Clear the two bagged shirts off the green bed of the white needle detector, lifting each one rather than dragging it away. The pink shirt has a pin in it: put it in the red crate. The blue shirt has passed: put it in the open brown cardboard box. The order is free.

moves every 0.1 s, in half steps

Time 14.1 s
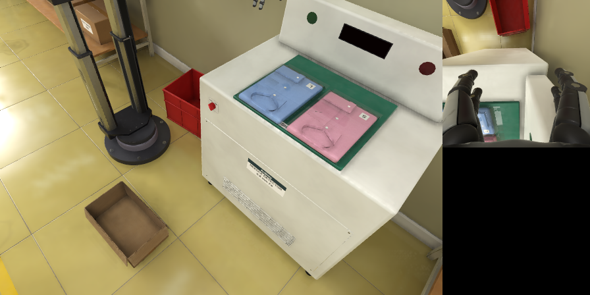C551 R558640586500600500572500569126t518426647i518574647m482574647r482426647e533578586

hold
R486500496500504500500
R465500490498508501500
R442500481498514501500
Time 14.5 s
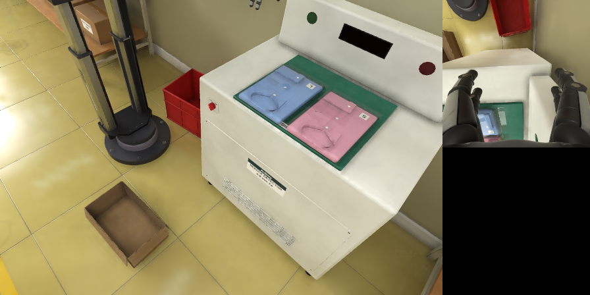C551 R553640584499600499575501566126t518426647i518574647m482574647r482426647e530578585

R425500474498518501500
R419500464498524501500
R421500454498530501500
R435500445500534500500
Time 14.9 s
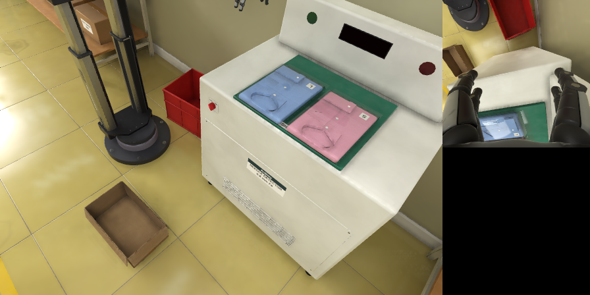C551 R536640576499600499586502551126t518426647i518574647m482574647r482426647e514578579

R457500440502536499500
R477500433503536497500
R494500431502534496500
R503500429500534494500
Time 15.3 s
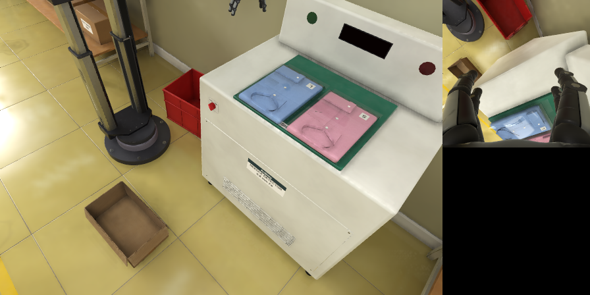C551 R532640562501600501597498526126t518426647i518574647m482574647r482426647e507578566

R507500431500534494500
R507500428500536494500
R509500427499536493500
R508500430499534493500
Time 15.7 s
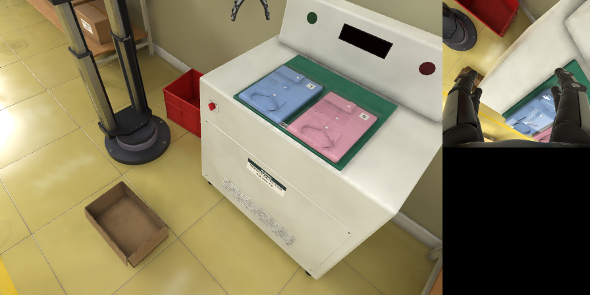C551 R534640546506600500600494500126t518426647i518574647m482574647r482426647e506578553

R508498430499534493500
R509498427498534491500
R510498426496534493500
R510498426498534494500
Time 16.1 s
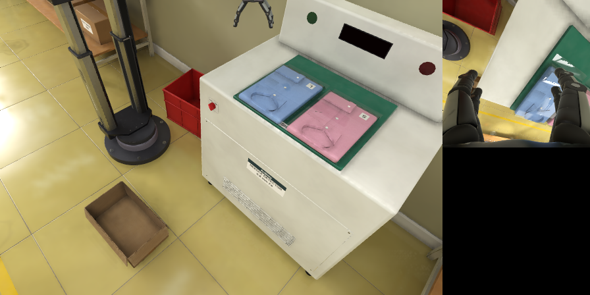C551 R536639530511599497596488474126t518426647i518574647m482574647r482426647e505578541

R513498423498534494500
R515498419496534493500
R514498417496536493500
R512496416495536491500
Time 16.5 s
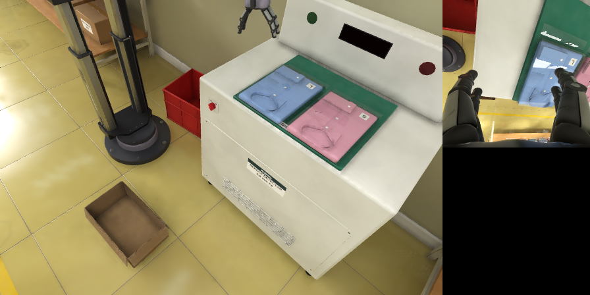C551 R540639512515598492585483450126t518426647i518574647m482574647r482426647e507578528

R512496419494534492500
R509496427495530494500
R508498438496526495500
R505498451495522497500
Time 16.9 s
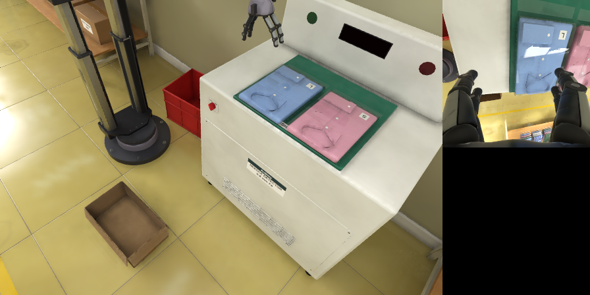C551 R542638497517597485572478434126t518426647i518574647m482574647r482426647e508578518

R503498463496516498500
R500498479499510498500
R499500490499504498500
hold
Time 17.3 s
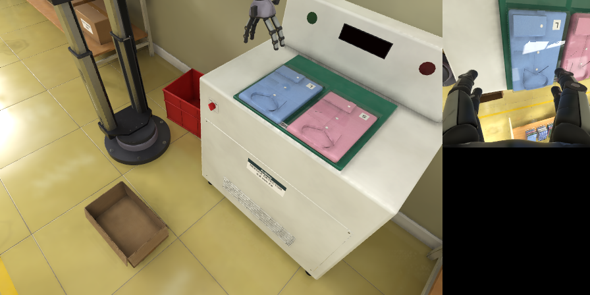C551 R542638493517597483567476430126t518426647i518574647m482574647r482426647e509578514

hold
hold
R500504500
R500514500e500514500
R500528500e500528500
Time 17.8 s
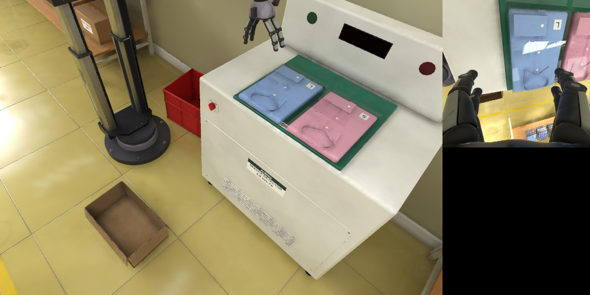C551 R542640493517597482567476430126t518426647i518574647m482574647r482426647e509579515

R500542500e502538499
R500552500e503544497
R500558500e505546496
R500556500e503544497
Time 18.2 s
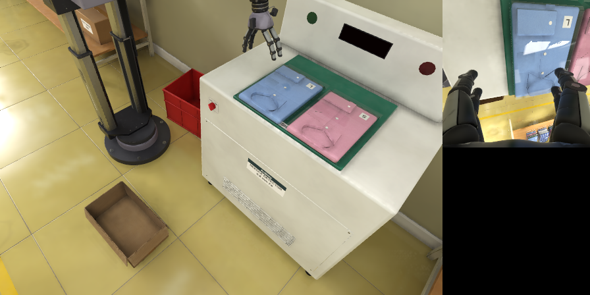C551 R542650493516597483567477430126t518426647i518574647m482574647r482426647e509589514

R500558500e503544497
R500558500e502544499
R500554500e500544500
R500558500e502544499
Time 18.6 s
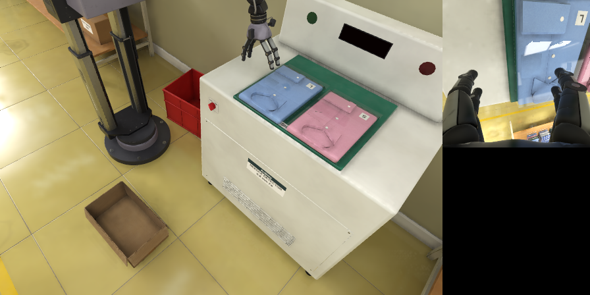C551 R542660493516597483567477430126t518426647i518574647m482574647r482426647e509599514

R500558500e502544499
R500556500e502544499
R500554500e500544500
R500546500e498544504
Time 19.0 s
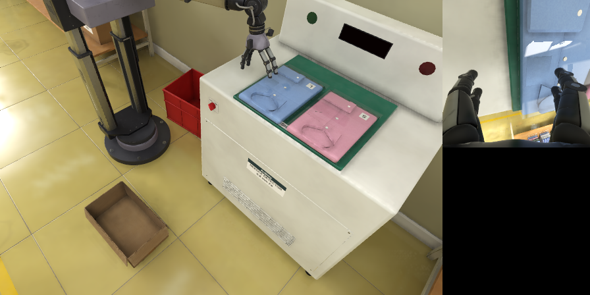C551 R542670493516597483567477430126t518426647i518574647m482574647r482426647e509609514

R500530500e498530504
hold
hold
hold
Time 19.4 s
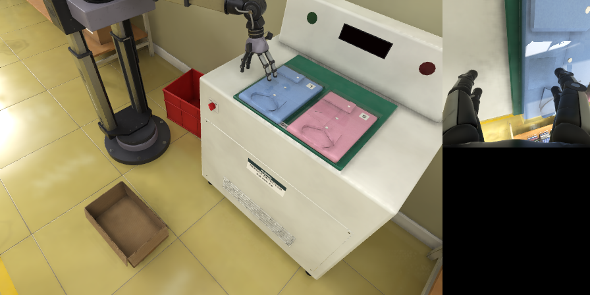C551 R542672493517597482567476430126t518426647i518574647m482574647r482426647e509613515

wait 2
R500502500
R500504500
R500506500
R500506500
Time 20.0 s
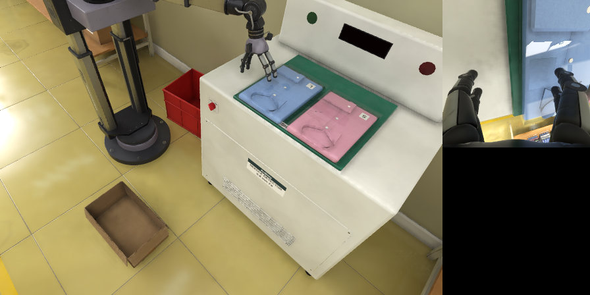C551 R542673493517597482567476430126t518426647i518574647m482574647r482426647e509613515

R500508500
R500508500
R500508500
R500508500
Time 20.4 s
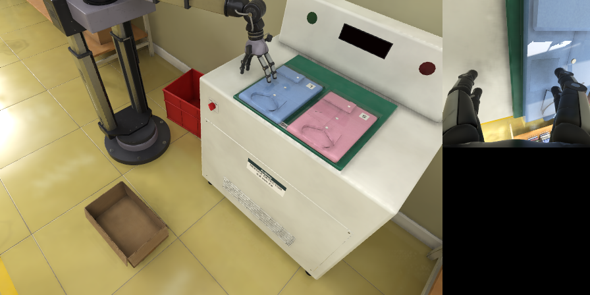C551 R542675493517597482567476430126t518426647i518574647m482574647r482426647e509615515

R500510500
R500510500
R500510500
R500510500
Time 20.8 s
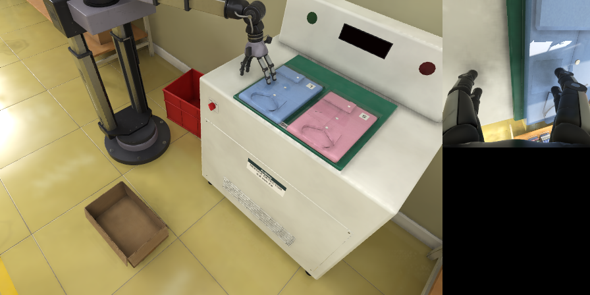C551 R542677493517597482567476430126t518426647i518574647m482574647r482426647e509617515

R500510500
R500512500
R502512499
R502512499i500497501m500497501
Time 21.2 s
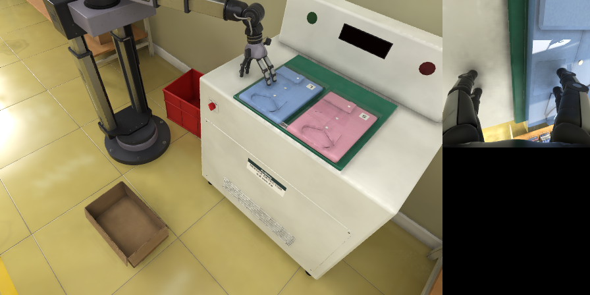C551 R542679493518597482567474430126t518426647i518577645m482577645r482426647e508619515

R502510499
R502500499500500500500i500495502m500495502
Ri500494503m500494503
Ri500494503m500494503
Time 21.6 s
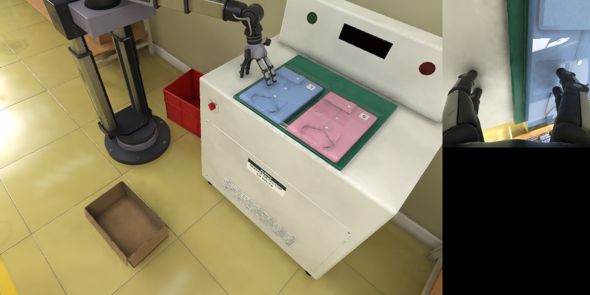C551 R542679493519596480567473431126t518426647i518575646m482575646r482426647e508620516

hold
Ri500495502m500495502
hold
R497502503i500495502m500495502
R494504508503500503500i500495502m500495502
R491504511i500494502m500494502
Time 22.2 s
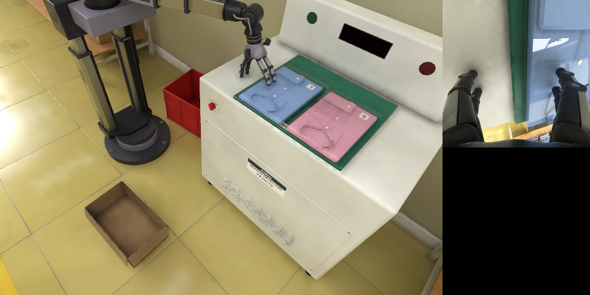C551 R541679493518596481567473430126t518426647i518576646m482576646r482426647e508620516

R488502513
R486502514
R483502517i500492503m500492503
R484502519
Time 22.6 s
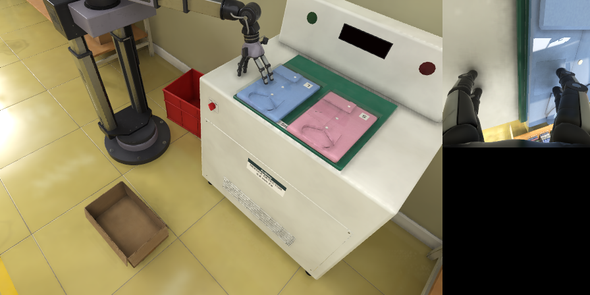C551 R539679496518596481567473430126t518426647i518576646m482576646r482426647e505620518

R484502519
R484502519i500491503m500491503
R484502519
R484502519i500491503m500491503
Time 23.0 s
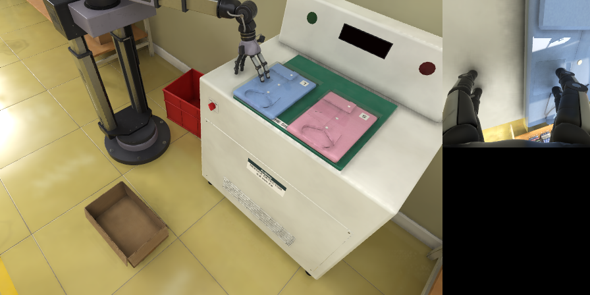C551 R536679499518596481567473430126t518426647i518575646m482574646r482426647e502620522

R484502519
R488500513499500498500i500492503
R492494506495500494500
R497492503491500492500
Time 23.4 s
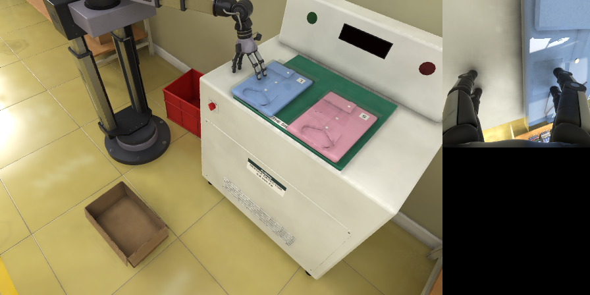C551 R533678502521595478566470431126t518426647i518570648m482570648r482426647e498620525

R500492500491500492500i500497501m500497501
R502494499494500492500i500504499m500504499
R502494499495500494500i500506498m500506498
Ri500506498m500506498
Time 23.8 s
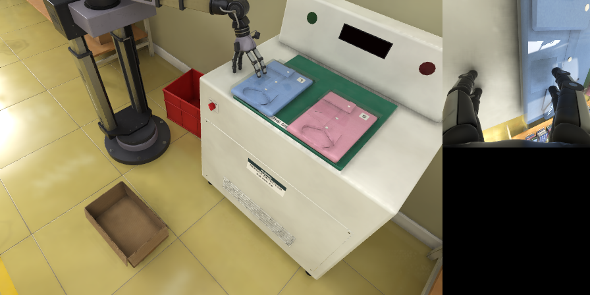C551 R534677502526593473564463433126t518426647i518571648m482571648r482426647e495620528

hold
hold
R503494497493500495500t500505500i500496500m500496500r500504500
R506486495488500489500t500511500i500490500m500490500r500510500
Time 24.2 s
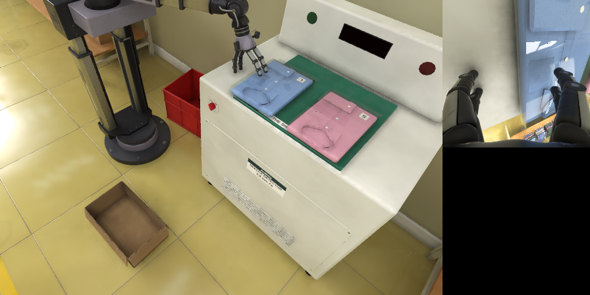C551 R534676501529591470563459434125t518429647i518571647m482571647r482429647e494620529

R509478492483500483500t500512500i500489500m500489500r500511500
R511472491480500480500t500510499i500490499m500490499r500511499
R511466488477500480500t500507499i500490499m500490499r500511499
R511460488475500477500t500505500i500490500m500489500r500511500
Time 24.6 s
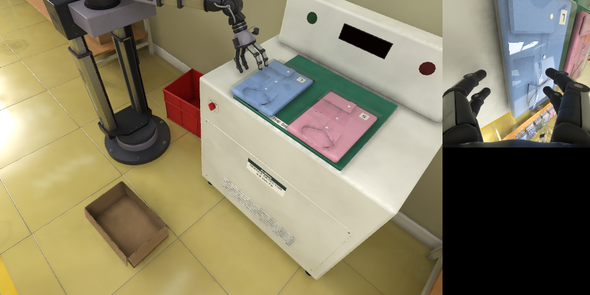C551 R537669498541580457556441442098t518443646i518556647m482556646r482444646e489620534

R508456491475500477500t500505500i500489500m500488500r500512500
R505452493475500477500t500506500i500488500m500488500r500513500
R503454495477500480500t500507500i500489500m500490500r500505500
R502460496482500482500t500508500i500495500m500495500r500505500
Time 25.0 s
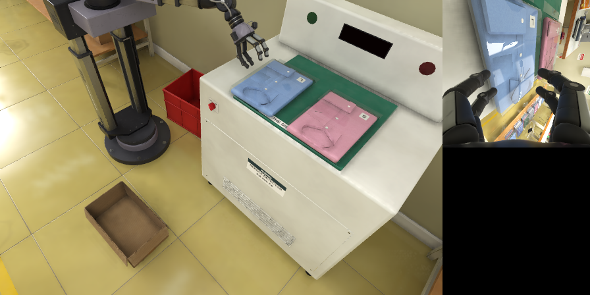C551 R538659497553564445545423454077t518450646i518543647m482543647r482456646e483620539

R502468499486500486500t500509500i500497500m500497500r500503500
R500476500489500491500t500499501i500496500m500496500r500505500
Rt500507500i500481498m500482498r500518498
Rt500502500i500499500m500499500r500501500
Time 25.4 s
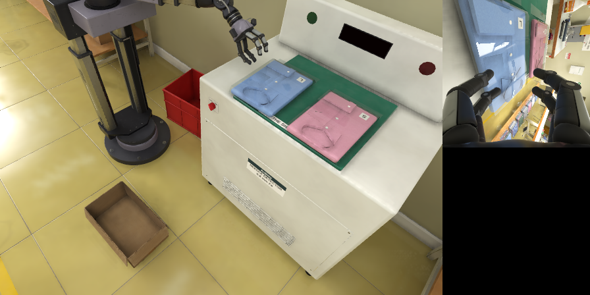C551 R539655497557558441540418458060t518457647i518533646m482533646r482467646e480620541

Rt500504499i500504500m500504500
R500498500t500502500m500508501
Rt500501500m500504500r500496500
hold
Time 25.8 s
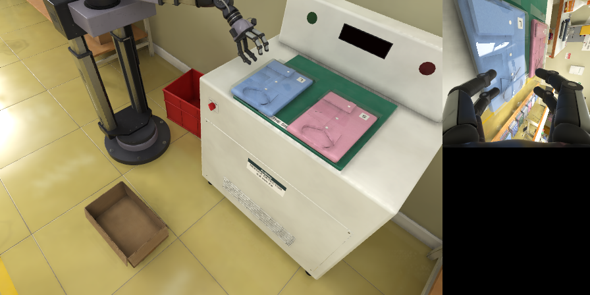C551 R539655497556558441540418458065t518459646i518540647m482540647r482460646e480619541

R500506500e500506500
R500516500e500518500
R500532500e500532500
R500546500e502542499
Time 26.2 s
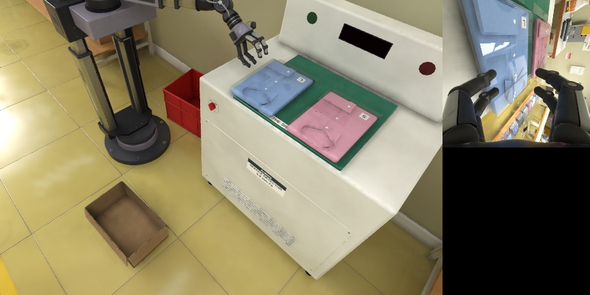C551 R539660497556558441540418458065t518459646i518541647m482541646r482459646e480623541

R500556500e503546497
R499556498499500498500e503546497
R500552500e502544499
R500552500e502544499
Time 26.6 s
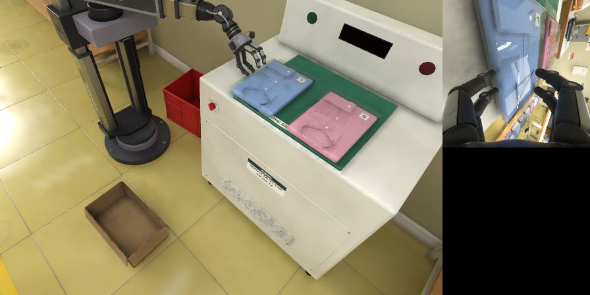C551 R538671496556559442541419457065t518459646i518541647m482541646r482459646e481633541

R500548500e500544500
R500538500e497544503
R500522500e498528504
hold
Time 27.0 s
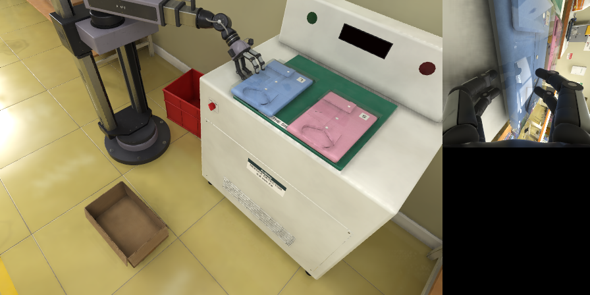C551 R538677497557557441540418459064t518461646i518541647m482541646r482462646e480642541

hold
Rr500497500
Rt500498500
Rr500496500
R503500497t500497501r500496501
R506500495
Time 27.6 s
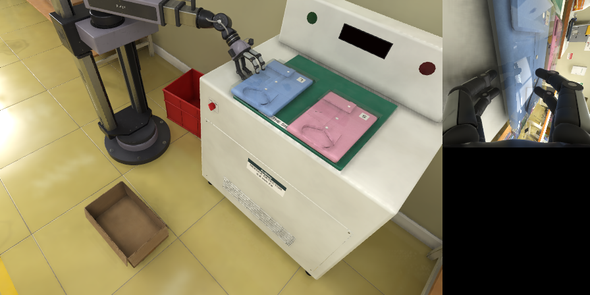C551 R539677496557557441540418459064t518460647i518541647m482541646r482460647e480642541

R509500489500498500500r500496500
R513500484500496500500t500497500r500496500
R514498483t500496500
R514498486499498498500
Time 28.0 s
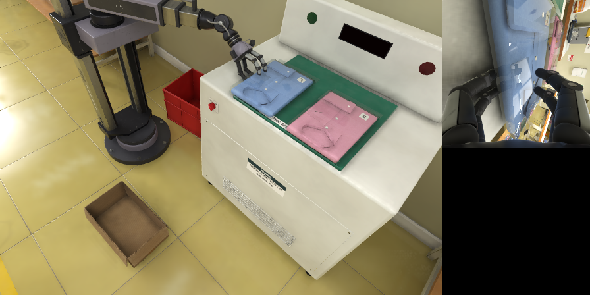C551 R541677494557558442541419459064t518460647i518541647m482541646r482460647e482641539

R514498486499498498500r500495500
R511498488499498498500t500496500
Rt500495500r500494500
hold
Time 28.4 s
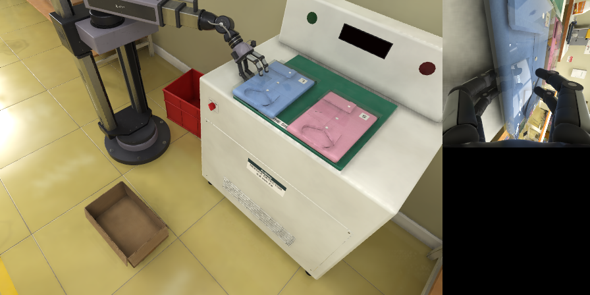C551 R542677493558558443542419459064t518461646i518541647m482541646r482461647e483642537

hold
Rt500498500i500496500m500496500r500502500
Rt500499500i500495500m500495500r500504500
Ri500495500m500495500r500499500
Ri500495500m500495500r500498500
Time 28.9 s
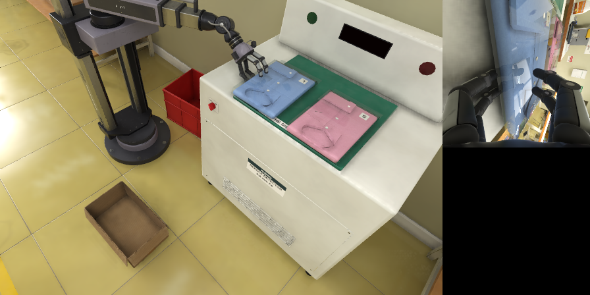C551 R542677493558558443541419459058t518462646i518536647m482536647r482463647e483642537

Ri500495500m500495500
Ri500495500m500495500
Ri500495500m500495500
Ri500495500m500495500
R502498499i500495500m500495500
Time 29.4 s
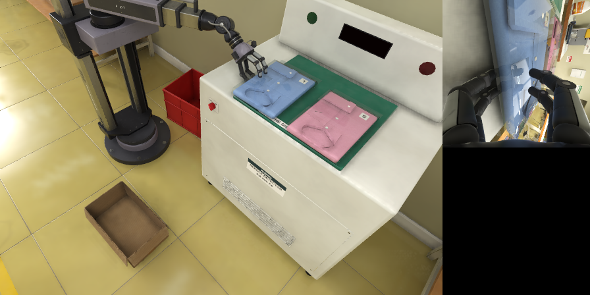C551 R542677492558557443541418460052t518460646i518529647m482529647r482461647e483642537

Ri500495500m500495500
Ri500495500m500495500
Ri500495500m500495500
Ri500495500m500495500
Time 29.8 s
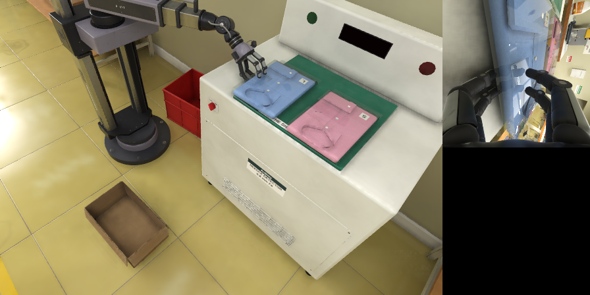C551 R542677492558557443541418460047t518460646i518523647m482523647r482461647e483642537

Ri500495500m500495500
Ri500495500m500495500
Ri500495500m500495500
Ri500498500m500495500
Rt500508500i500490497m500491497r500511499
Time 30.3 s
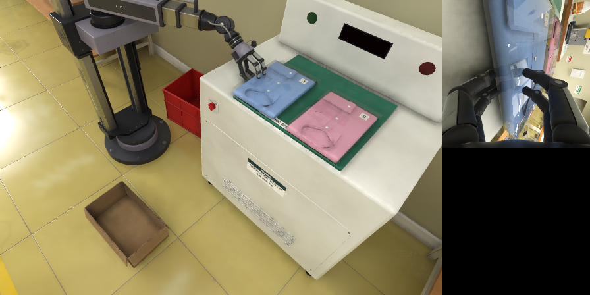C551 R542677492559557443541418460042t518460646i518518647m482518647r482460647e483642537

Rt500519497i500477489m500477489r500527494
Rt500529493i500465480m500466480r500541487
Rt500529492i500465479m500465479r500541486
Rt500526492i500467481m500467481r500537486
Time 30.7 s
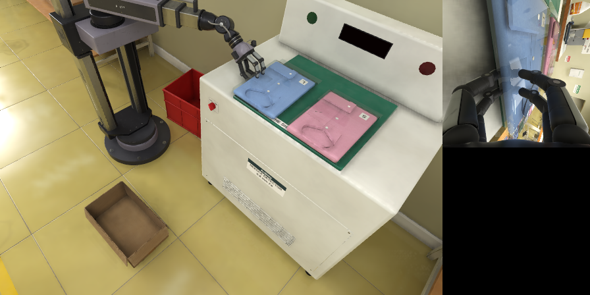C551 R542676492559556442540417461026t518468646i518510643m482510643r482468646e483642537

Ri500472484m500472484
Ri500475487m500476487r500535487
Rr500534487
R503504497
R503496497e503490495
R503484497e505476493
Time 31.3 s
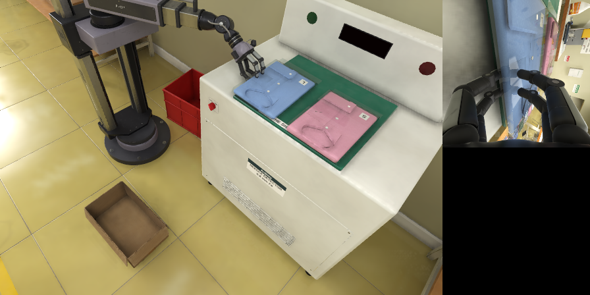C551 R542675492559556442540417461024t518469645i518510643m482510643r482470646e483641537

R502470499e503464495
R500460500t500520493i500473485m500473485e500458497
R500448500e497454500
R500446500t500518494i500472483m500472484r500529489e497454500
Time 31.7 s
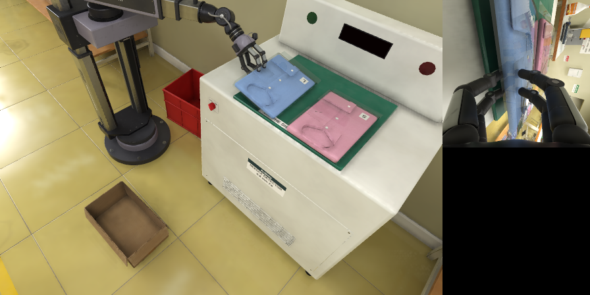C551 R542666492559556442540417461022t518473644i518511645m482511644r482473644e483632537

R500450500e497456500
R500450500t500516495i500470482m500470482r500527491e497456500
R500446500e497456500
R498446501e496456501
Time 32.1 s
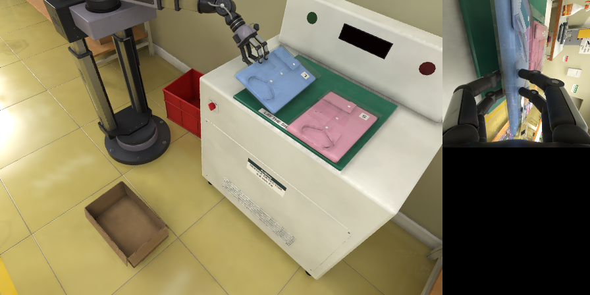C551 R542657492559556442540417461022t518473644i518511645m482511645r482474644e483622537

R498448501e497456503
R500446500e498456501
R500446500e498456501
R500452500e499456498
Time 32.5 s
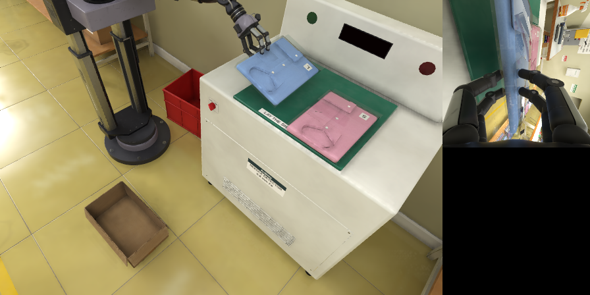C551 R542647492559556442540417461022t518473644i518511645m482511645r482474644e483612537

R498464501e500460497
R500480500e500478497
R500494500499500498500
hold
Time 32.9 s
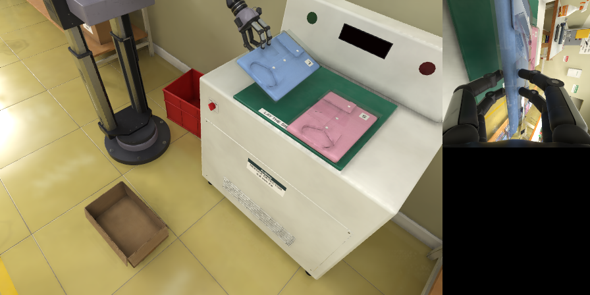C551 R542642492558558443541418460022t518473644i518511645m482511645r482474644e483607537

hold
hold
R483498486499504498500
R464498470499508498500
